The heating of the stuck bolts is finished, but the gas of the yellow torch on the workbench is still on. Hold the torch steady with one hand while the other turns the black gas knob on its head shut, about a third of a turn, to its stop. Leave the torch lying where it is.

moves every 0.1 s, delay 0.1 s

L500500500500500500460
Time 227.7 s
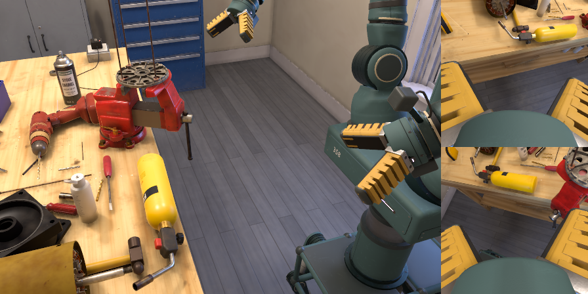C536 R507585491449561439431515571087e607518518 L552588360418557509509496600087e665521373

R497505494503497500500 L494505503499500498460
R491514485508493499500 L485513507496500496460
R483525473514489500500 L473523513494500494500
R477533463519484501500 L464531517492499493500
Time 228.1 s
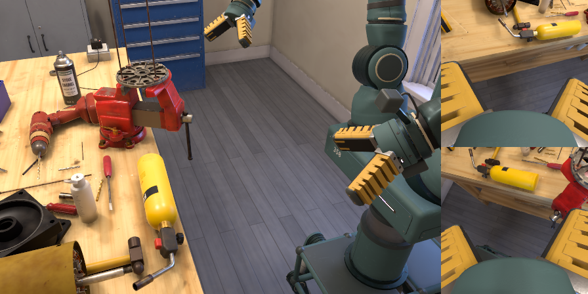C536 R503590485455568441425508566087e600518517 L547593363421561507509501600081e657519371

R475537458521481503500 L460535519491499493460
R475539457520481504500 L459536520491498494476
R475539458518482506500 L459536520493498496500
R475539458517482508500 L459536520495497499500
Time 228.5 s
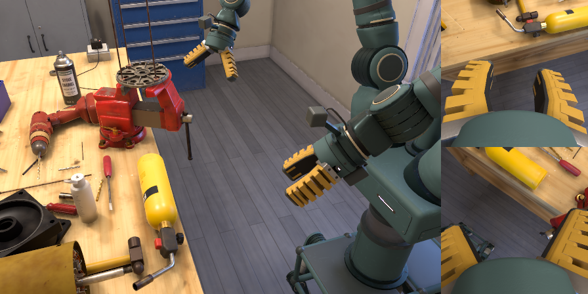C536 R494604470465580451412490546087e583520513 L532606370427568498508511599047e636518368

R475539457516482509500 L459536519497496500500
R476540457514482510500 L459537520498496502500
R476540458512482511500 L459538520499495503500e434522504
R475541459510483511500 L460538519501493504500e437527506
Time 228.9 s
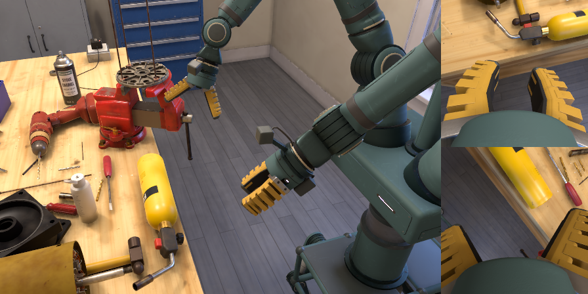C536 R483621452467585460406471518087e563527502 L515621379427568491503515599037e608523368

R475541459508483512500 L459538519503491505500e440532507
R475542460506484512500 L460539517505489506500e443537506
R477540464504485512500 L463537516506488507500e449538507
R480538467503487511500 L466535515507488507500e455538508
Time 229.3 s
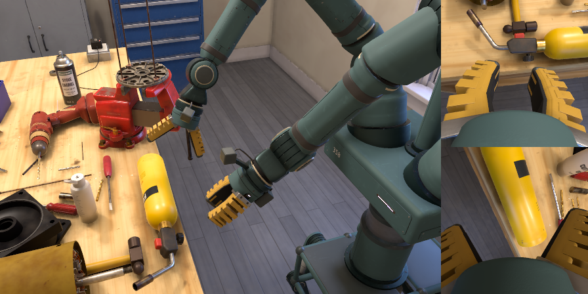C536 R473638435462584461411456491087e546538489 L499637387424563484488510599037e583536371

R483532475502490509500 L473529512506489506500
R487524481501492507500 L480522509505491505500
R492514490500495505500 L488513505504494503500
R497505496
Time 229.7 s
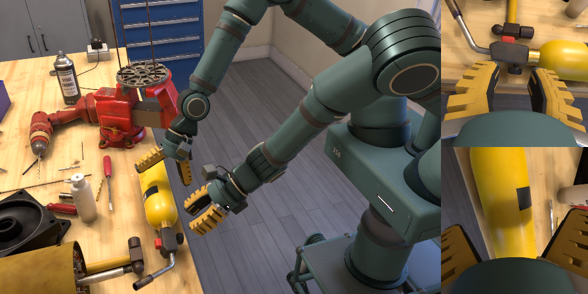C536 R466650425459581458419446477087e535550482 L488649391422559478474501597037e567550374

hold
hold
hold
hold
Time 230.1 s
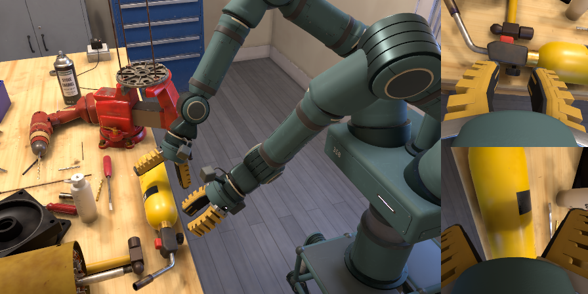C536 R466651425458580457420445477087e534552482 L488649392422559478473500596037e566551375

R498507499 L497506499497499507500
R497514497 L494512499495499514500
R496520496 L492518499495500518500
R496520496 L492517499494500519500
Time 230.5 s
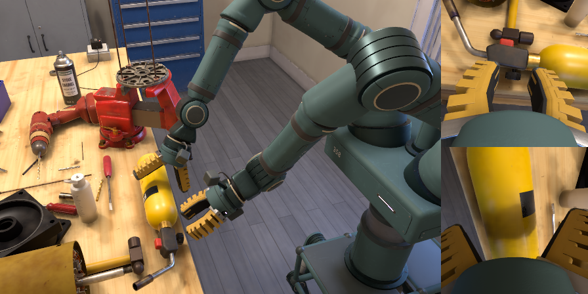C536 R465655424458580457419445477087e532554482 L486652391416548475472500596037e563556374

R497515497500499500500 L494513499495500516500
R498510498 L495508500497500512500
R499506499 L497504499
L500502499499500502500
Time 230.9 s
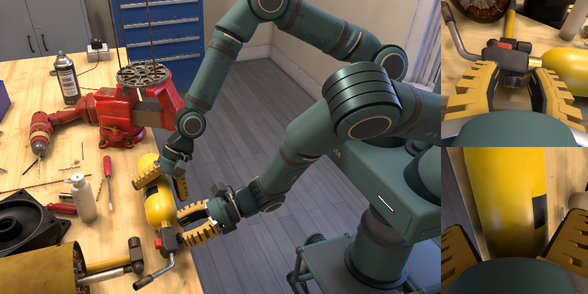C536 R464661423459580457420446476087e529560481 L484657391408528473472500596037e556568374

R500500500
hold
R500500500500500500460
R500500500500500500460
R500500500500500500460
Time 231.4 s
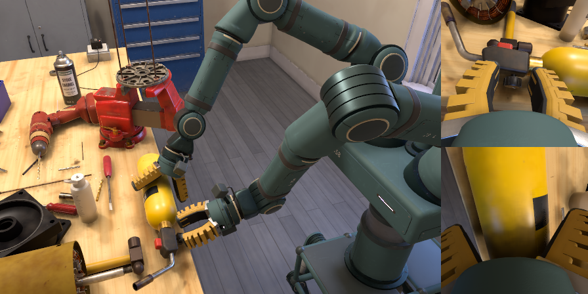C536 R464661423459580457420445476087e529560481 L484657391408527473472500596037e556570374

hold
hold
R500500500500500500460
R499502499500500500490 L499500500
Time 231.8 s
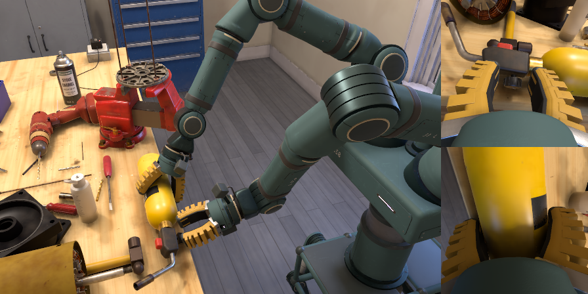C536 R464660423458580457420446476067e529560481 L484657391408527473472500596037e556570374

R500502500500500500490
R499502499501500499490
R498502499503500492500 L499501500
R498502499505500483500 L497501499
R498503499507500478500 L495502499
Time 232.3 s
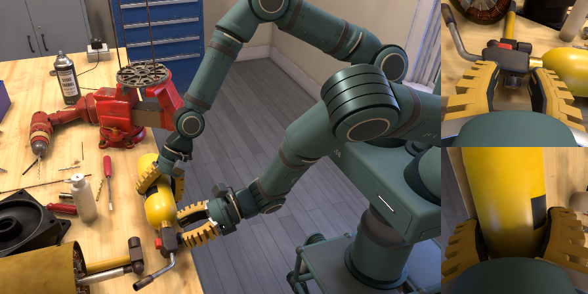C536 R463660423464584459416452475067e529560478 L483657391408527473472500596037e556570374

R499504499507500476500 L494502498
R499504499507500476500 L494503498
R499504499508500476500 L493503498
R499503499507500478500 L493503498
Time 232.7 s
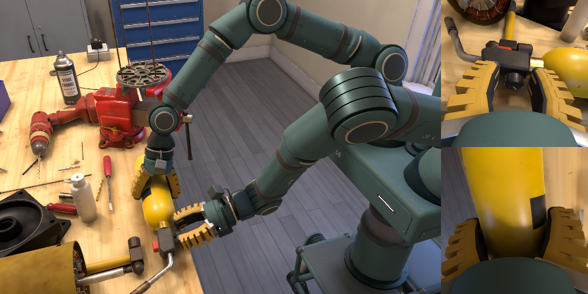C536 R462660422491594467406481472067e527566472 L481658390408527473472500596037e555571374

R500504499506500482500 L493501498
R501504500503501489500 L496501499
Le499499503
hold
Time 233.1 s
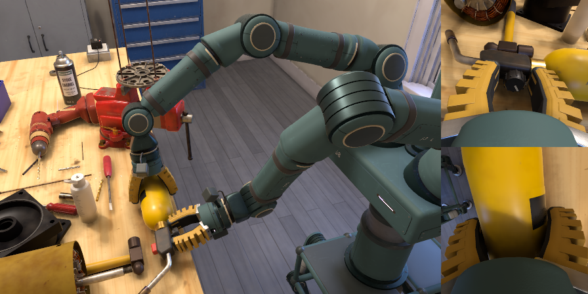C536 R461660422513596474404505471066e524576467 L479659390408527473472500596037e555572374

R502504500500500499500
hold
L500500499500500500463
hold
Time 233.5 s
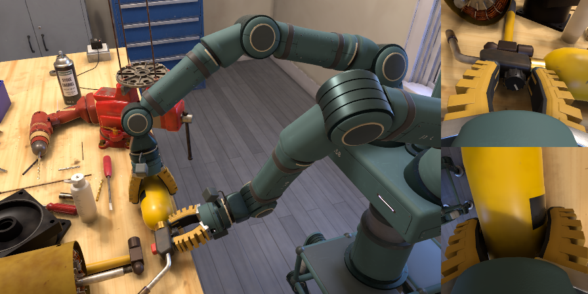C536 R461660422513596474404506472066e524576467 L479659390408527473472500596037e554572375

L500500500
hold
hold
hold
hold
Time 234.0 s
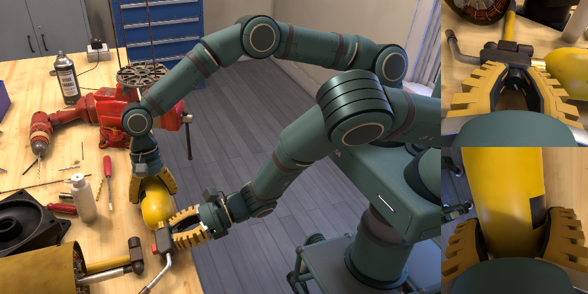C536 R461660422514596474404506472066e524576467 L479659390408527473472500596015e554572375

hold
L500499500497500499500
L500499500482504494500
L500499500465510489500
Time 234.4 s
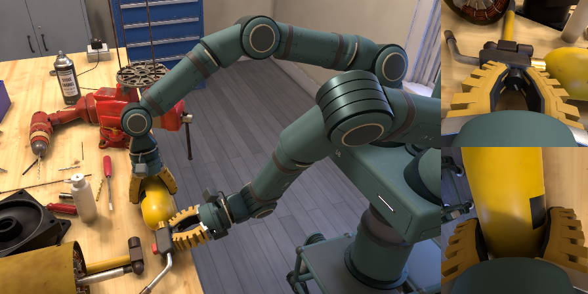C536 R461660422514595474404506471066e524577467 L479659390407527473473501596014e554572375

L500499500452514484500e497486539
L500500500445515482500
L500500500442515481500e498490550
L500500500444515482500
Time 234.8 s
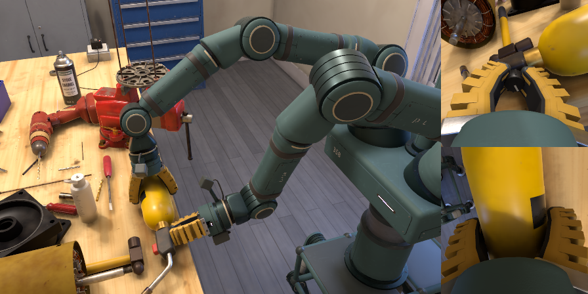C536 R461660422515595474405507471066e524577466 L479659390407526474495561579014e553568389

L500500499443515481500e501497553
L500500499441516482500
L500500500442516482500e503506555
L500500500444515482500
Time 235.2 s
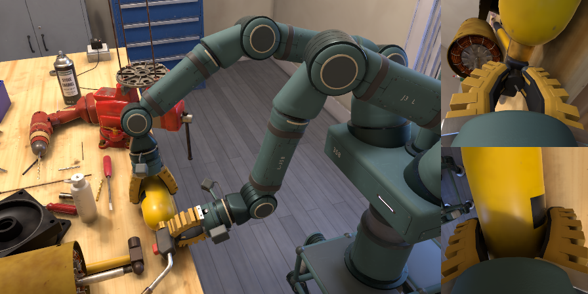C536 R462660422515595474404507471066e524577467 L479659390407527474525596510014e553567409

L500500500453513485500e506512547
L500500500463510488500
L500500500478506492500
L499500500491502496500
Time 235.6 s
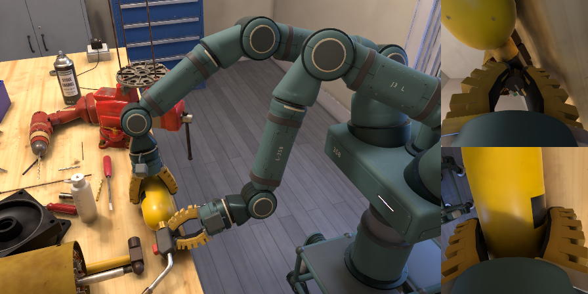C536 R462660422515595474404507471066e524577467 L479659390407527473537573443015e556571428

hold
hold
L500500500499500500518
hold
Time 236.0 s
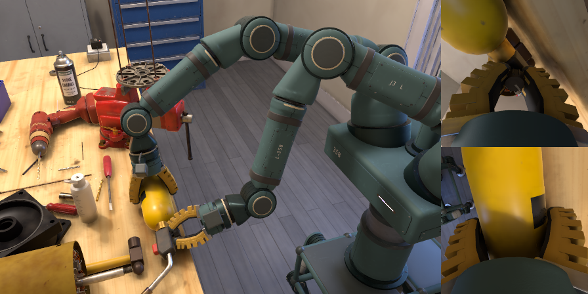C536 R462660422515595474404507471066e524577467 L479659390408527473538567437015e556572429

hold
hold
hold
hold
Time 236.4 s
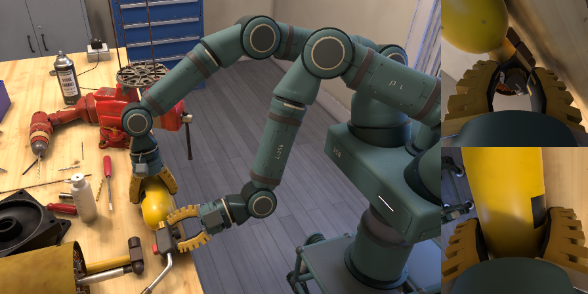C536 R462660422514595474404506472066e524576467 L479659390407527473538567436035e556572430

L501500501500500499500
L508497503501500497500
R501504500500500501500 L516492505502500495500
R501504500497500508500 L521484507504500489500
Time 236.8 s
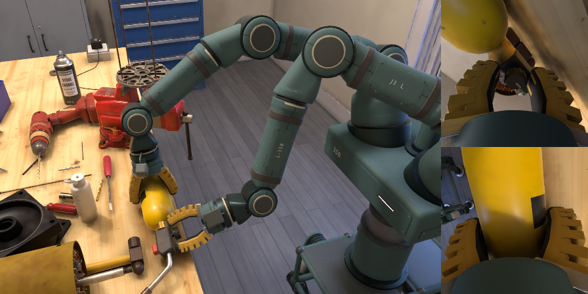C536 R462660422514595474404506472066e524576467 L480658390408529473539566436035e557571430

R501505500495500516500 L522478507506500483500
R500505500493500523500 L521473507507500479500
R499504500492500525500 L518473506506500479500
R500504500492500525500 L513475504505500482500
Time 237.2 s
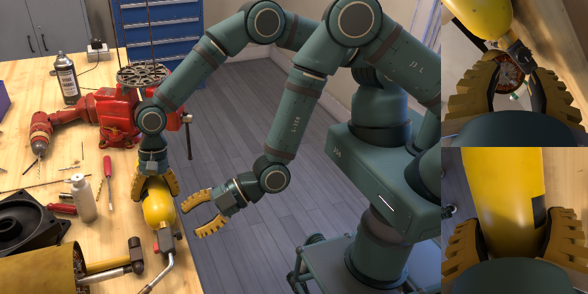C536 R462660422495595468405485472067e526567471 L489650393416549476553561441035e566552426

R501503501492500525500 L509479503505500485500
R503503501492500524500 L505488501503500491500
R504502502494500519500
R504502502496500512500
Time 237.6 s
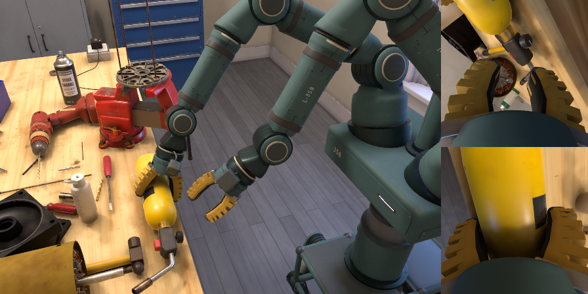C536 R463660422464584459416451475067e529560478 L494641394428566480564553444035e575539420

hold
hold
hold
hold
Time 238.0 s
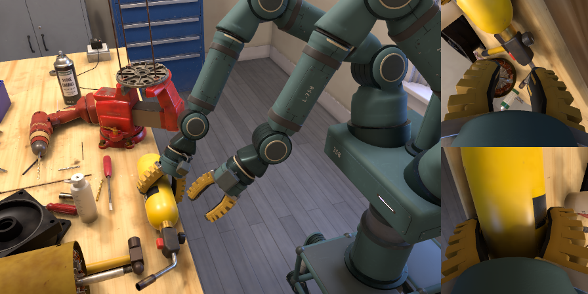C536 R464660423455578456422442477067e529560481 L494641394428567479565552444035e575539420

hold
R500501500500500500500
R501501500499500501500
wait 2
R500501500500500501508
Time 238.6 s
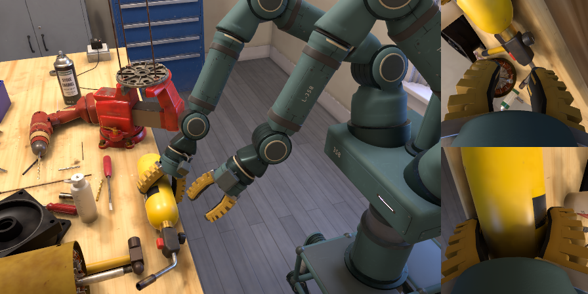C536 R464660423454577456423441477067e529560482 L494641394428567479565552444035e575539420

R500500500
hold
hold
hold
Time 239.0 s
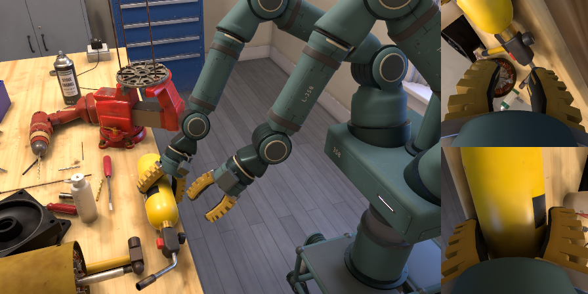C536 R464660423454577456423440477067e529560482 L494641394428567479565552444035e575539420

R500500500500500499500
hold
hold
R499500500500500500514
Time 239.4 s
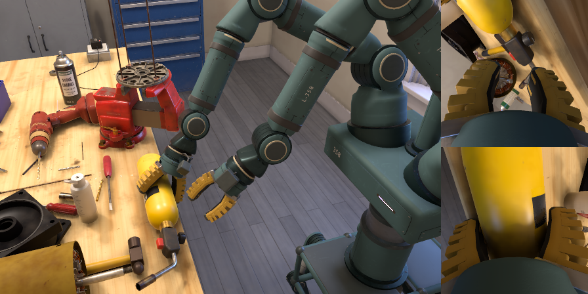C536 R464660423454577456423441477068e529560482 L494641394428567479565552444035e575539420

hold
hold
hold
R501499500
